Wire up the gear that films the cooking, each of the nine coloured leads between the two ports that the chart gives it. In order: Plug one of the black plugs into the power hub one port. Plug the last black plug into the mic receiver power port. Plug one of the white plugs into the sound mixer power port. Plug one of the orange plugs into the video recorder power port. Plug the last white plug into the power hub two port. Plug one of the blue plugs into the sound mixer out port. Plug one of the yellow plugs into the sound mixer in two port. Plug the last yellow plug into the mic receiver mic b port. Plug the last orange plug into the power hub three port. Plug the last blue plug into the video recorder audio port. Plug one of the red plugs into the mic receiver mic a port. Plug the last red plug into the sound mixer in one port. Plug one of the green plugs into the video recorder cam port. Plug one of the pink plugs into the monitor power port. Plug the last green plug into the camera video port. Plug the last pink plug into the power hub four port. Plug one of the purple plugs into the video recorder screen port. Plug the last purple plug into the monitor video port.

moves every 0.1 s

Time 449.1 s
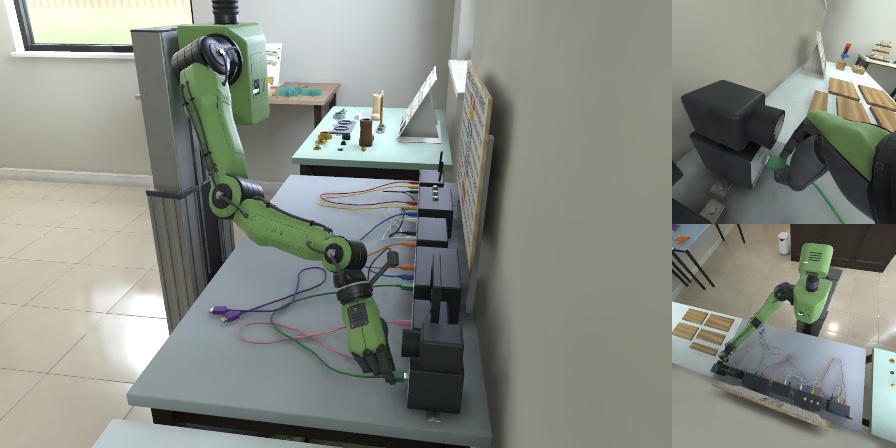C524 R524652435540592496490500401006t515533624i515562625m506546562r490544555e449599507

R496500500499499501500t508524490i503479491
R494500499498499501500t507528488i505475489
R494500499t506530486i506472487
Rt501522491i504478491
Rt498514496i502486496m500500499
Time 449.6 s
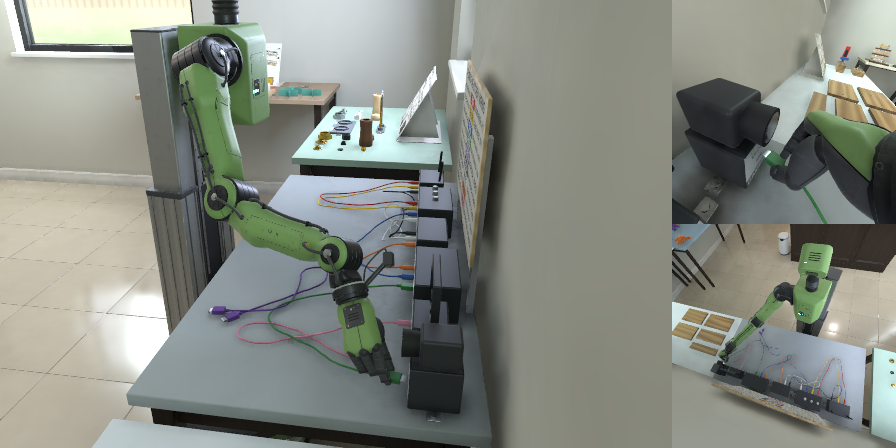C524 R522653435539592495491499400005t521534623i515562625m506546562r490544555e446600507

Rt497513496
hold
R499500500i502485495m500500501
hold
R500500501500500501500
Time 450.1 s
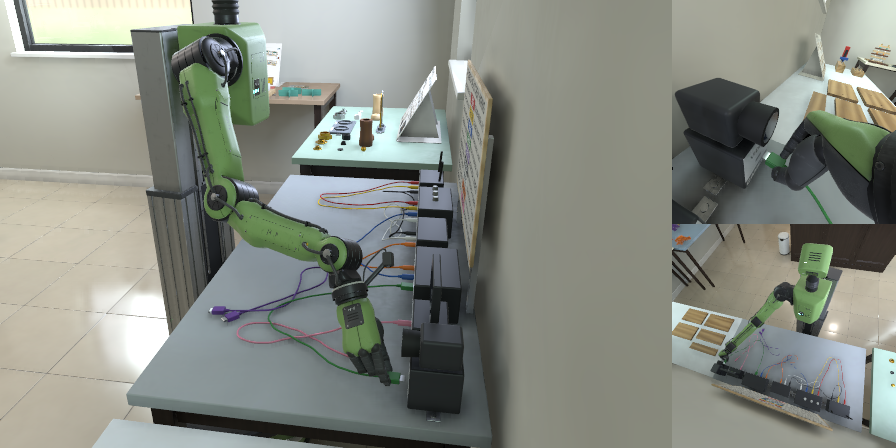C524 R522653435539592495491499400006t518533624i515563625m507545562r490544555e446600507

R501500501500499502500
R501500502500498503500
R502500502500497504500
R503500502500497504500
R504500501500498503500
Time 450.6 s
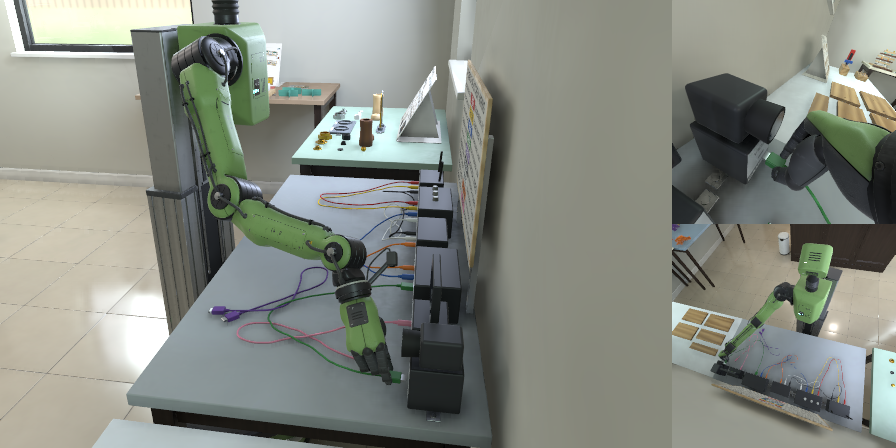C524 R522653436534594497495499400006t518533624i515563625m507545562r490544555e448599507

R504500500501499501500
R505499500501501499500t499514496
R504499500
R503500500501501499500
R502500500t501518494i503481493
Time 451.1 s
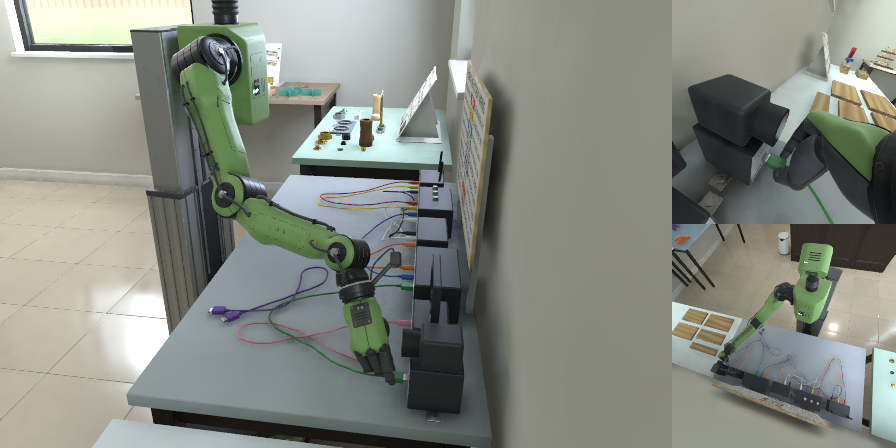C524 R524653436534594498494500400006t515533624i515562625m507545562r490544555e450598507

Rt502522492i504478491
Rt503525490i505475489
Rt504530487i506471486
R499499501t504533485i506468484
R497500501499500500500
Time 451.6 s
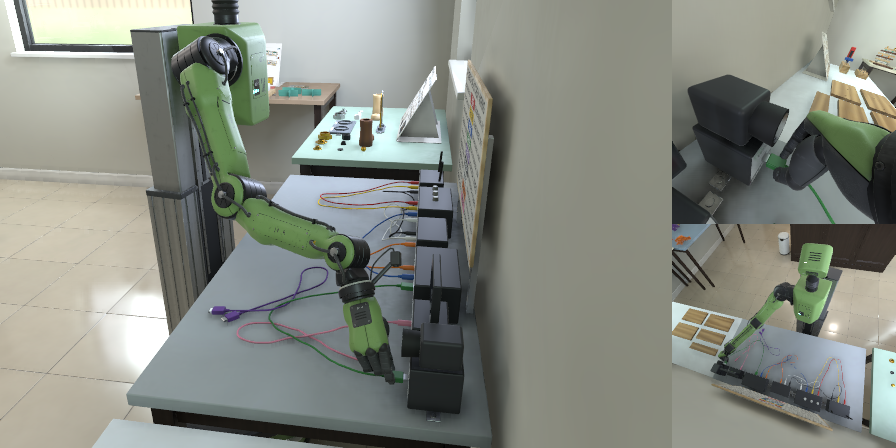C524 R524653436534594498494500400005t515533624i516562625m507545562r490544555e450599507

R496501501t504530487i506471486
R496501500499499501500t503522491i503478491m500500499
R498501499t502514495i502486495
R500501498499499501500
R502500499500499500500
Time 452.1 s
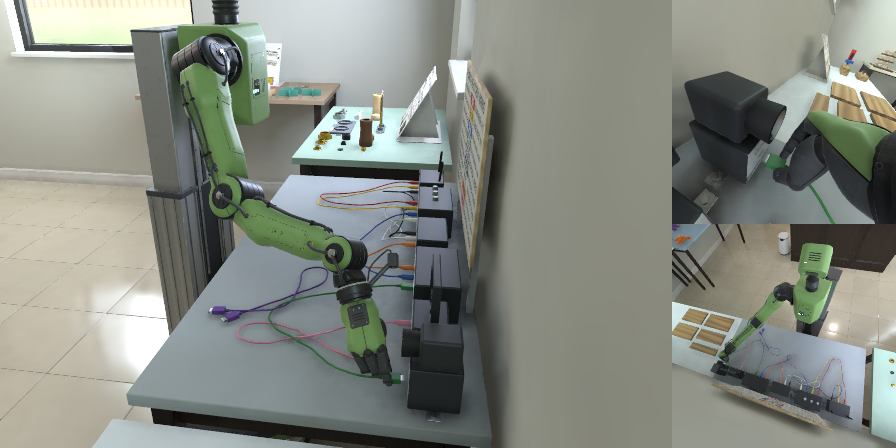C524 R522653435533594497495499400006t515533624i516562625m507545562r490544555e449599507

R504500499m500500501
R504500500501501499500
R503500500
R502500500501501499500
Rt502516495i502484494
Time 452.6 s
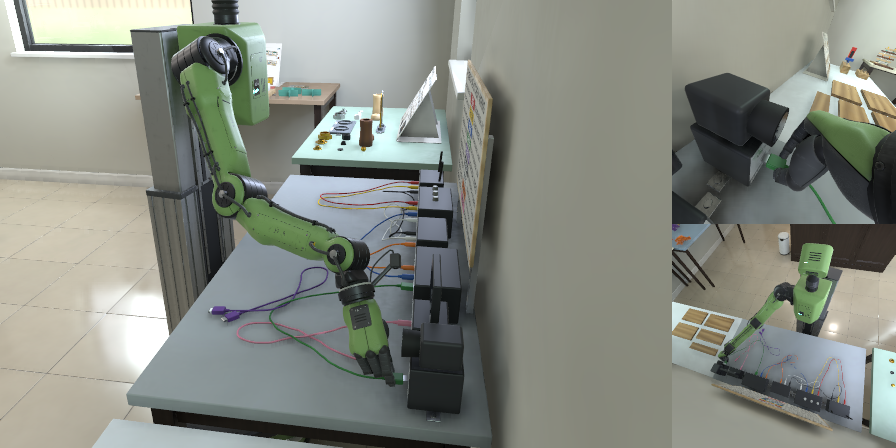C524 R523653435534594498494500400006t515533624i516562625m507545562r490544555e451598507

Rt503520493i503480492
Rt504524491i504477491
R501499500500500500500t505529488i505473488
R499499501t505532485i504470485
R498499502t506533485i504468484
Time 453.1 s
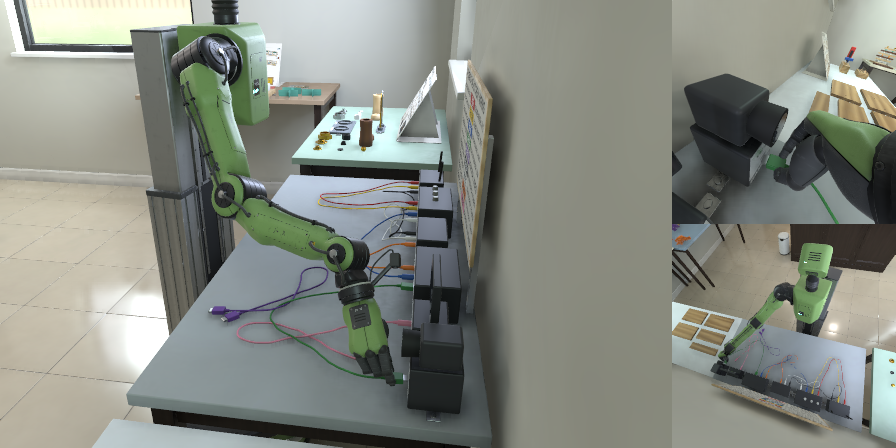C524 R523653435534594498494500400005t515534624i517562625m507545563r490544555e450598507

R496499502499500501500t506530487i504471486
R496498501t505522492i503478491m500500499
R498497501499499501500t503514495i502487495
R500497501499498501500
R503498500
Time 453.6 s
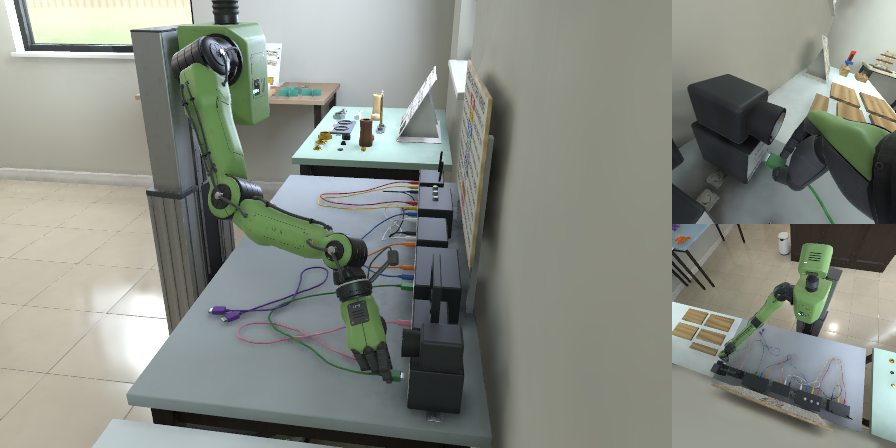C524 R522652436533594497495498400006t517533624i515563625m507545562r490544555e448599507

R504499499m500500501
R504499500501501499500
R504499500501502499500
R502500500501502499500
hold
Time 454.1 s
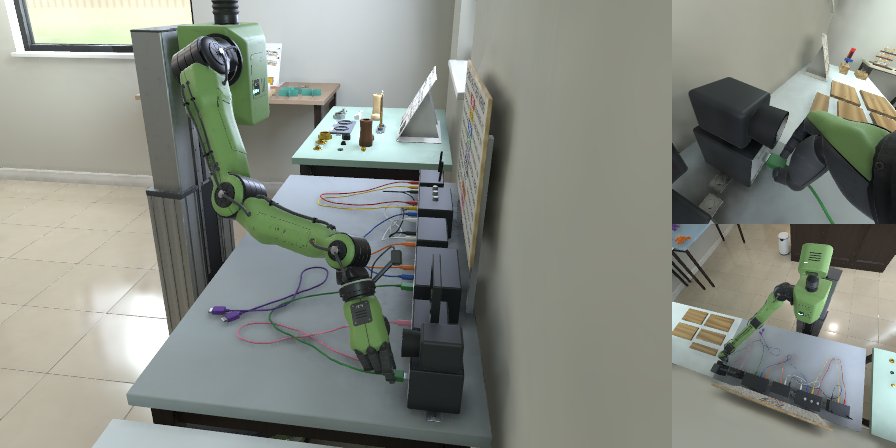C524 R524652436534594498493500400006t516533624i515563625m507545562r490544555e450598507

Rt501517494i503482494
Rt501514496i502485496
hold
R501501500499501497500
R502502501499501495500
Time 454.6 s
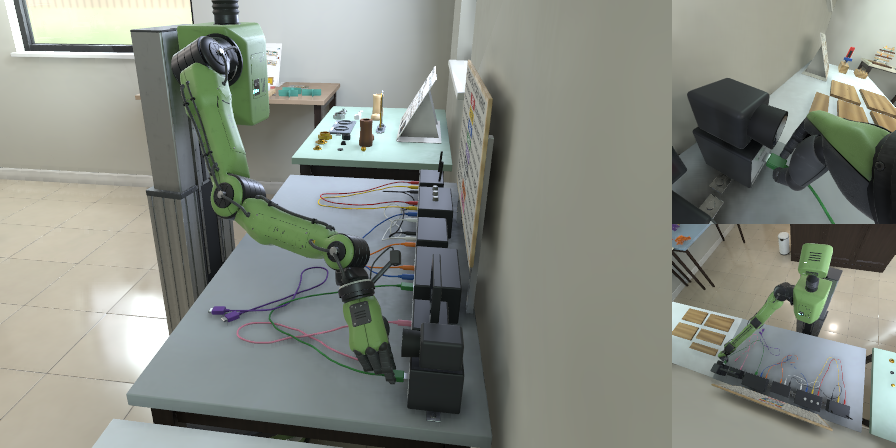C524 R524652435536593497493500400006t516533624i515563625m507545562r490544555e450599507

R502501501499501496500t502516495i503483494
Rt503520493i504480492
R502500500500500499500t503523491i504476490
R502500500t503526489i505474488
Rt504531486i506470485
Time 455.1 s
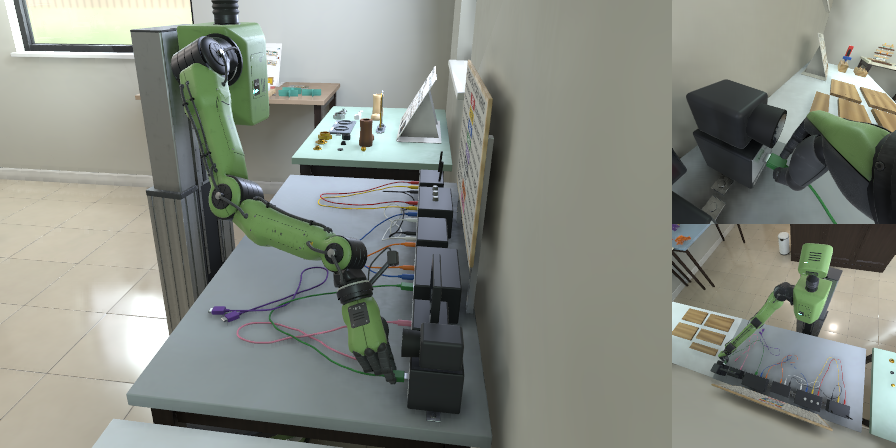C524 R524652436539592496492500400005t515533624i515562625m507545562r490544555e449599507

R504500500500499500500t505533485i507468484
R506500500t504532485
R507499500500498500500
R508498500
R510499501500498500500
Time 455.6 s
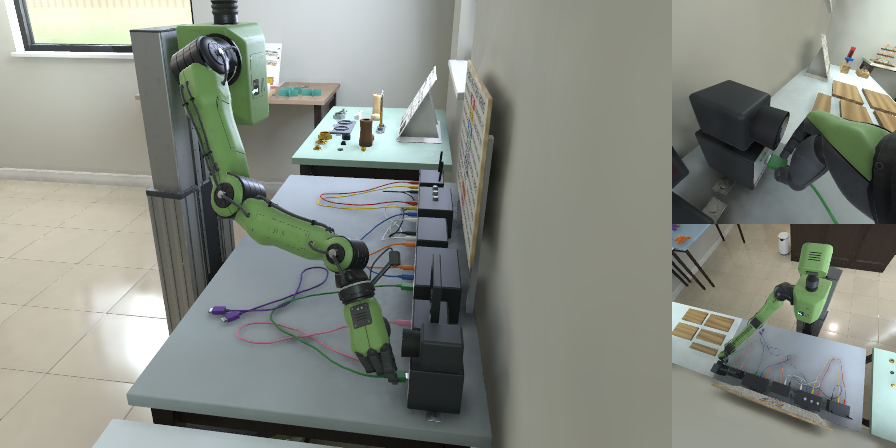C524 R525652435538592497493499400005t513534623i515562625m507545562r490544555e450599507

R510500501500498501500
R509499501500498500500
R509499502t509531485
hold
hold
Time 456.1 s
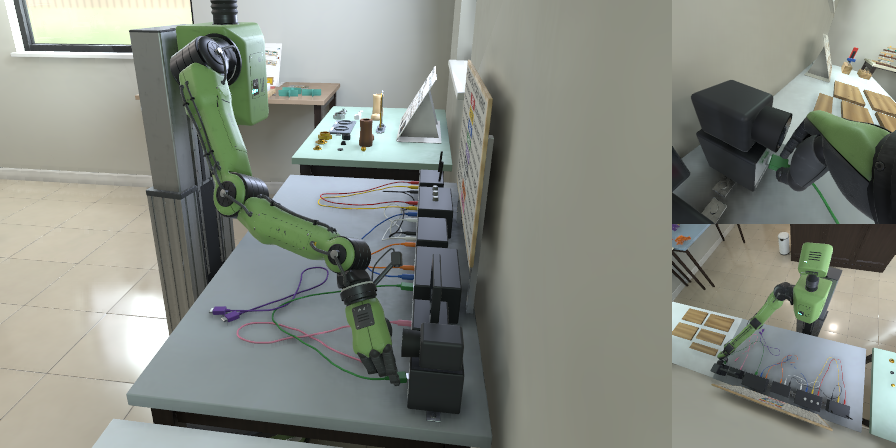C524 R526652435537593498495500400004t511535623i515563625m507545563r490544555e452598507

R509499505500498499500
R511499507
R512500506
R513500505t507530486
hold
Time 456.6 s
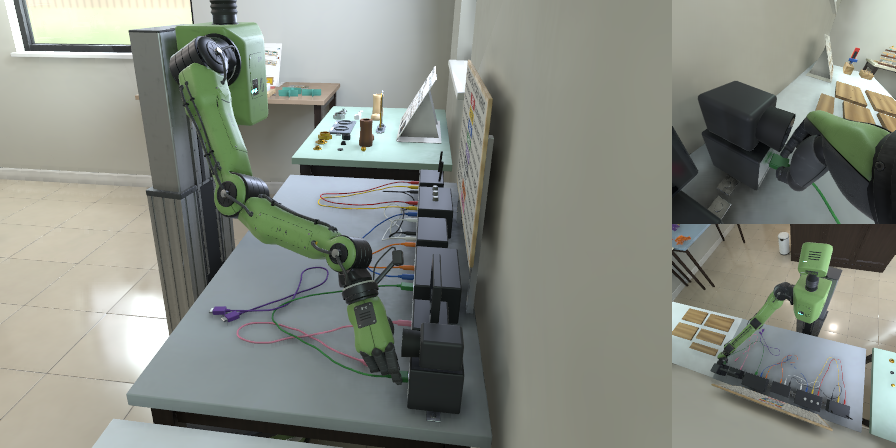C524 R527652435537593498496500400004t512536623i515564625m507545563r490544555e452598507

hold
R508500503
hold
Rt505523490i505473489
R505500502t502508498i502491498
R501500501500500500500t500499500i500501500
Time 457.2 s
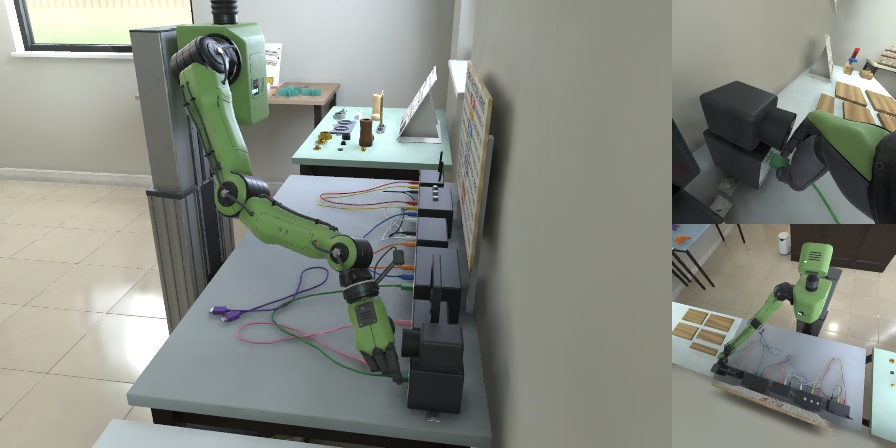C524 R527652436537593498495500400005t512535623i515565625m507545563r490544555e452598507

R500501501t500498500i500502500
R501500501t500497500i500503500
R498496500499500500500t500496500i500503500
R495491500499501501500t501492501i500504500m500499505r500498504
R491485501498501501500t502493501i500502500m500498507r500499505
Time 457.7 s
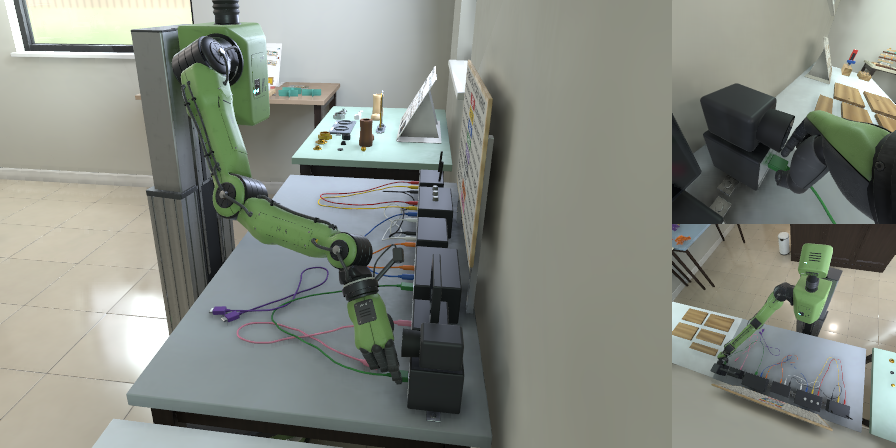C524 R526650436537593497495499400012t512530623i515570626m507545564r490543556e450599507

R488481505498502501500t503495501i500499500m500498507r500497507
R477482516497502501500m500500506r500498507
R468484529497502501500m500500505r500499505
R464487535497501501500t501499500m500500502r500500503
R471489529498501500500m499500502
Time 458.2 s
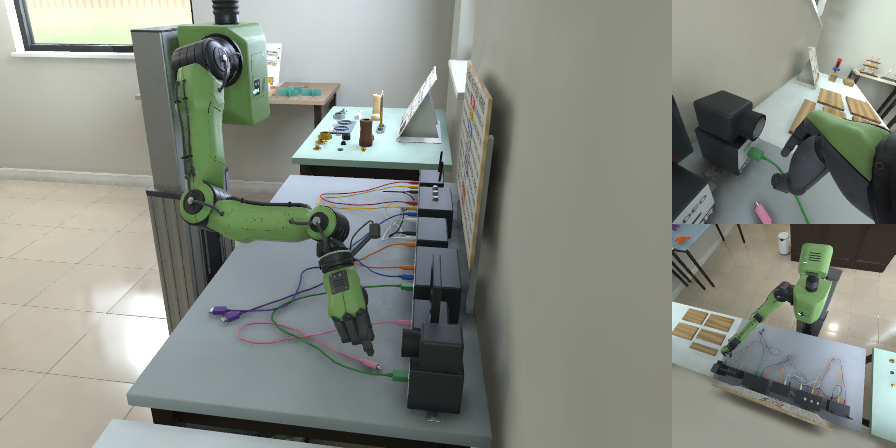C524 R513641445535593490491493401016t515525624i515569626m507543573r490541565e430604507

R480494520498500500500
R491498510
hold
hold
hold
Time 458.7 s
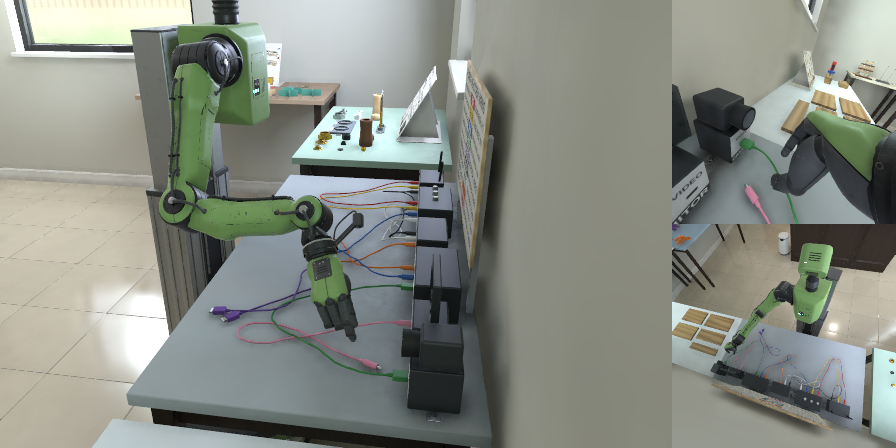C524 R507639450535593489491491401017t515524624i515569626m506543574r490541566e422604507

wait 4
Ri500501500
Rt500493501i500509501
Rt499481502i499521501
Rt500472501i500530499
Rt500471498i500524498
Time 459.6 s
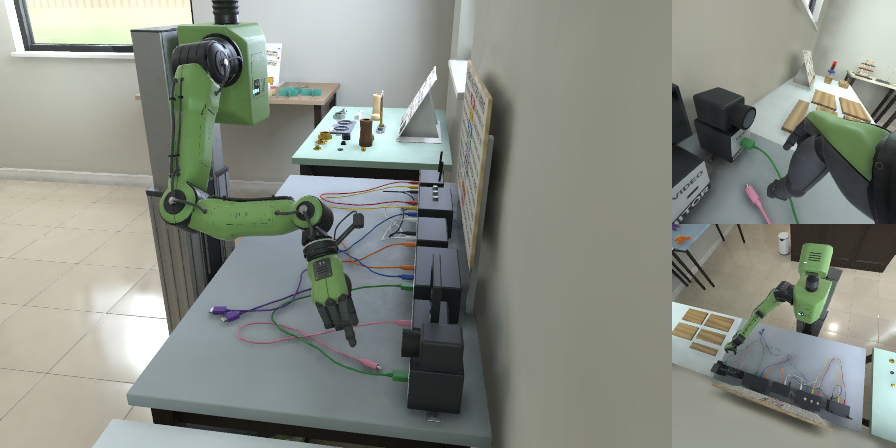C524 R507640450535593489491491401044t514507626i514589627m506543574r490541566e423604507

Rt501480497i501516497
hold
hold
hold
R494502499501504500500t500507501i500493501
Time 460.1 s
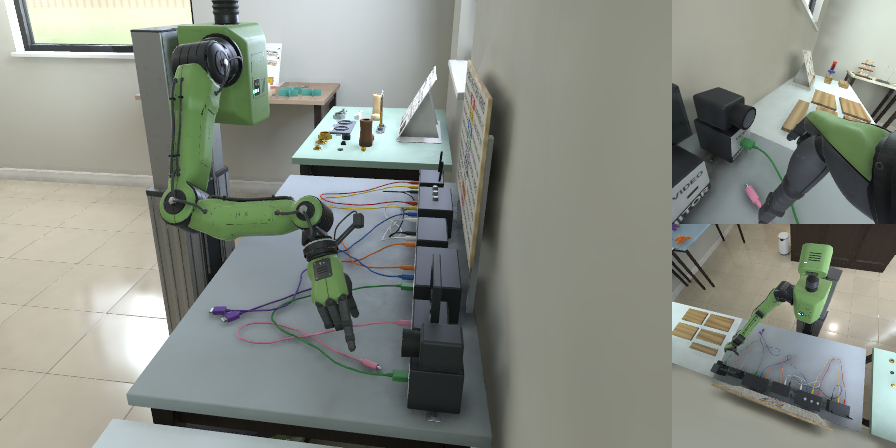C524 R507640450535593489491491401071t516488623i515605624m506543574r490541566e423604507

R486503497502508500500t500516501i500488501
R477505494503513499500t500516499i500488501
R471506492503517499500t500513494i500493499
R468506492502519499500t500511487i500491489
R470506492502518499500t500510485i500489485
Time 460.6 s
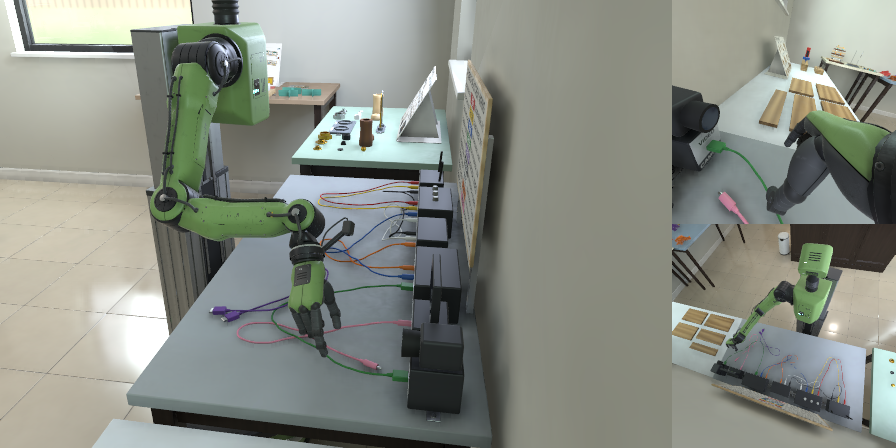C524 R496642447534593485468496405042t516509618i515588624m506543574r490541566e418602505

R476504494501514499500t501511488i501490484
R483503496500510500500t501513494i501491491
R491501498500505500500i501490496
R497501499500502500500t501510499i501490499
Rt500502499i500498499
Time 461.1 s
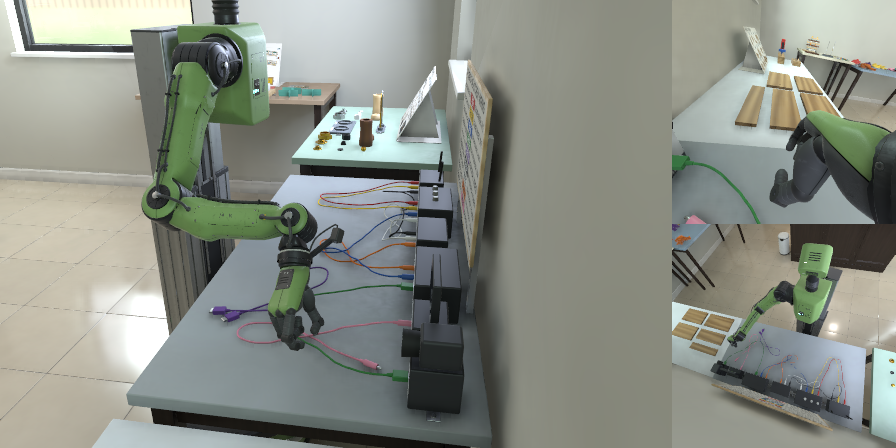C524 R488644445532593480453497412016t517525607i517570608m506543574r490541566e415601504

R500500500t500503498i501494497m501500498r500500499
Rt500498500i501496500m501500500r500500501
Rt500500501
Rt500502501m500500501r500500501 B499500505
Rt500505498i500495498m499500500r500500499 B497500517
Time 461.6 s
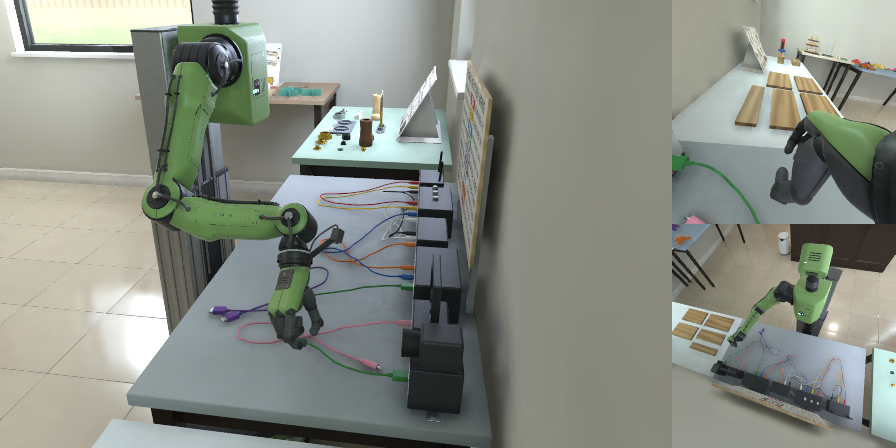C524 R488644445532593480453497412012t517527607i518565608m507543574r490541566e415601504

Rt501512495i501489495m500500497r500500497 B494500536
R501499501t500501500i500498500m500500501r500499500 B491500552
Rt500497502i499504502m500500501r500500501 B490499562
R501499501 B489499565
B490499560
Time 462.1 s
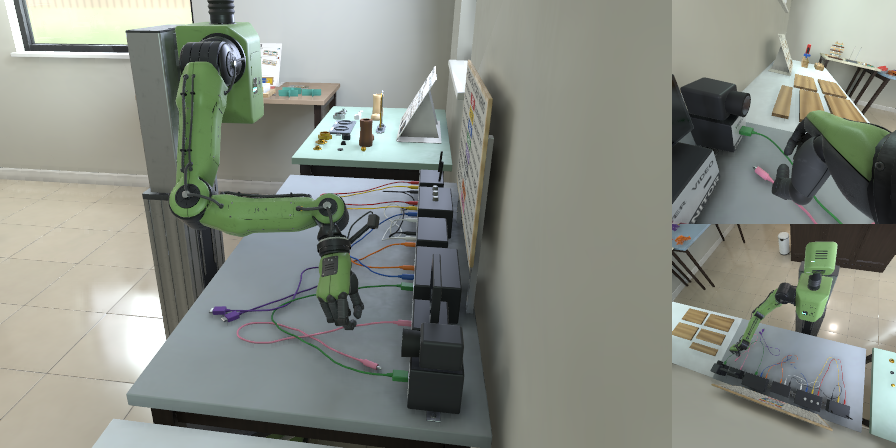C524 R513644462535593486470497405008t517530606i518564607m506543574r490540566e430601506

B492500548
B495500531
B498500513
R499500499
hold
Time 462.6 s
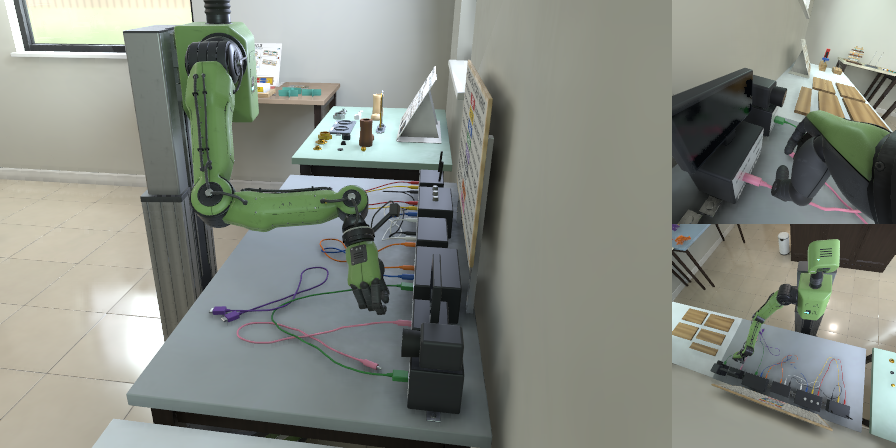C524 R524644472536593490480497402010t517529607i518565608m506543574r490541566e437601508

hold
hold
R499500500
R495504495500502499500
R489508489500505498500
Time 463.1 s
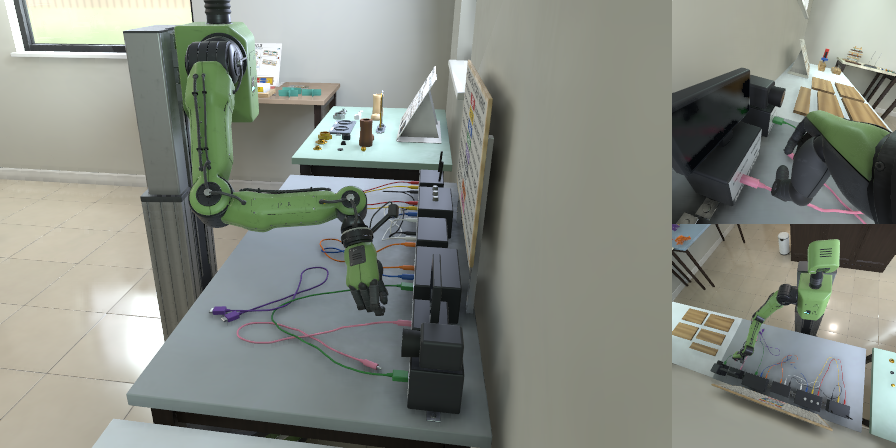C524 R523644471536592489479497402010t517529607i518565608m506543574r490541566e437601508

R482514482499508496500
R477518478499511495500
R476520476500511494500
R478521478500510495500
R483519484501507496500
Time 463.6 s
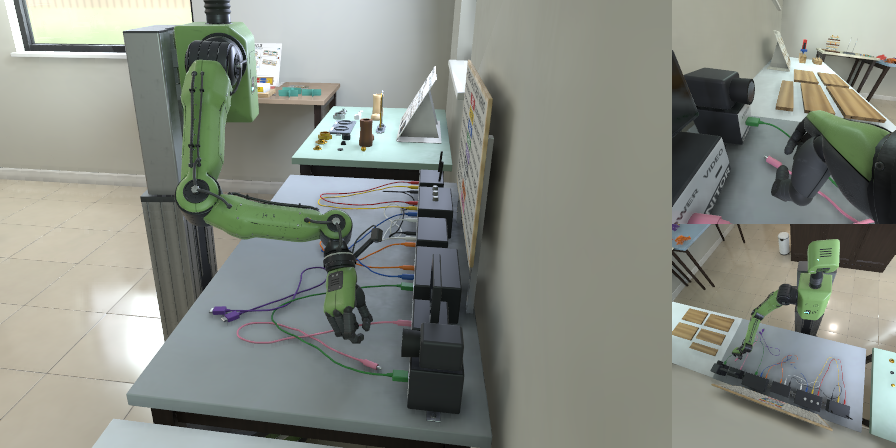C524 R513654460542589482462499407010t517529607i518565608m506543574r490541566e430599505

R490515491501505497500
R496509496
hold
hold
hold
hold
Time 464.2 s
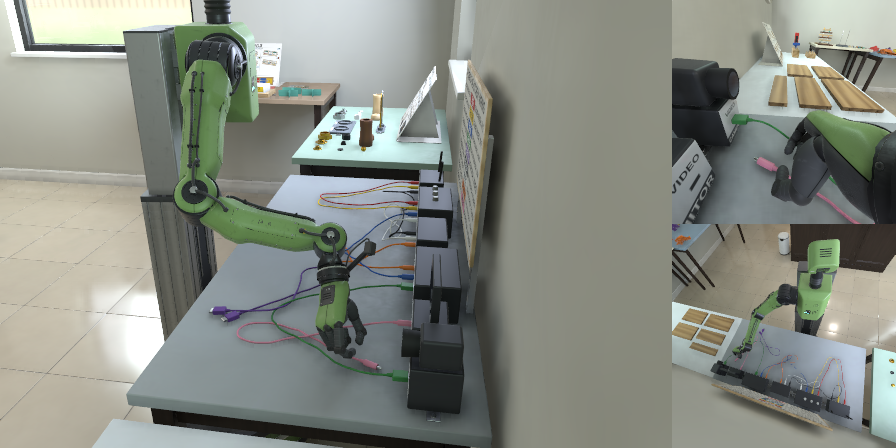C524 R510658457543588481458501409010t517529607i518565608m506543574r490541566e429599506

R504502498501500501500
R509506497502500502500
R513510496503500503500
R513513495503500503500
R510513496503500503500
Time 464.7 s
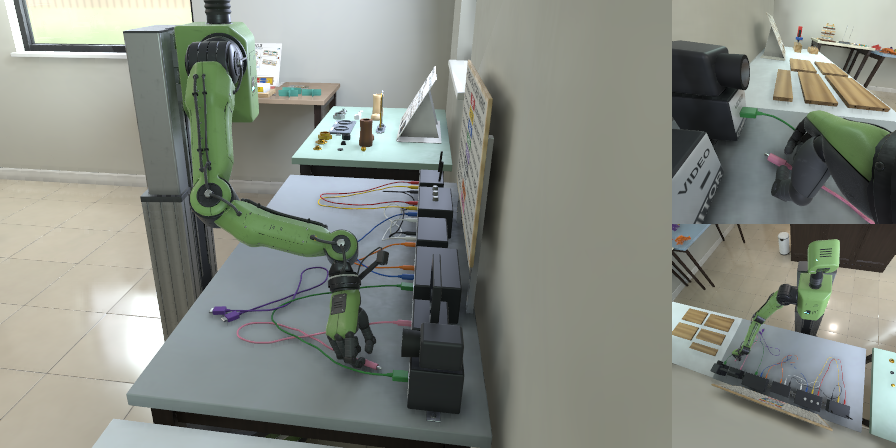C524 R515663455540591485458503409010t517529607i518565608m506543574r490541566e437601508

R506511498502499501500
R502508500502499500500
R500505500501500500500
hold
hold
Rt500504500i500497501
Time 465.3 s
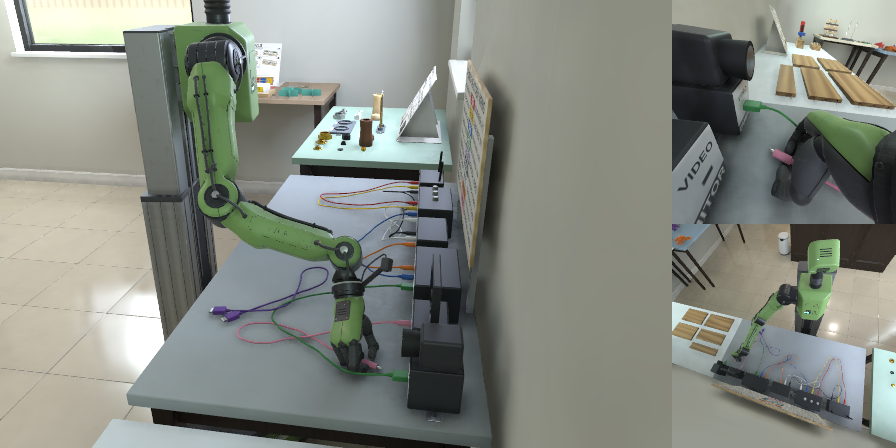C524 R516665455539591487459505409010t517529607i518564607m506543574r490541566e441602510

Rt500505500i500496501
Ri500496501
Ri500495500
Ri500495500
Rt500501500i500495500
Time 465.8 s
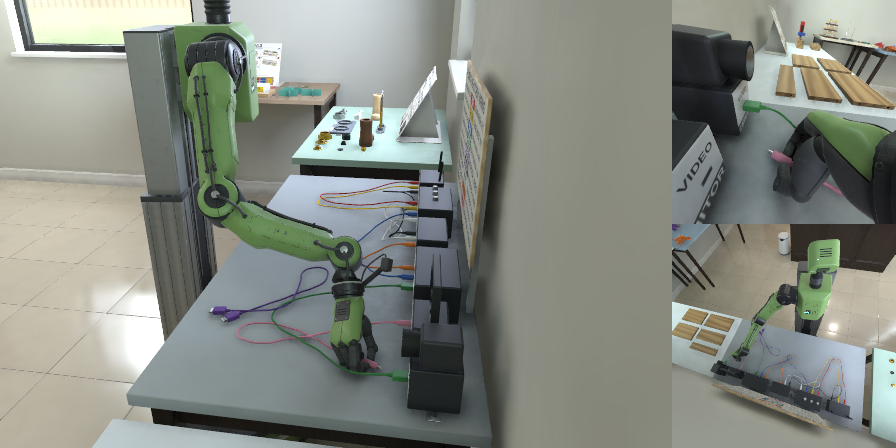C524 R516665455539591487459505409002t517534607i518559608m506543574r490541566e441602510

Rt501501499i501497499
Rt501510495i502490495m500500498r500500498
Rt502517490i503484490m500500497r500500497
Rt502518490i503484490m500500497
Rt502514493i502487492m500500497r500500497
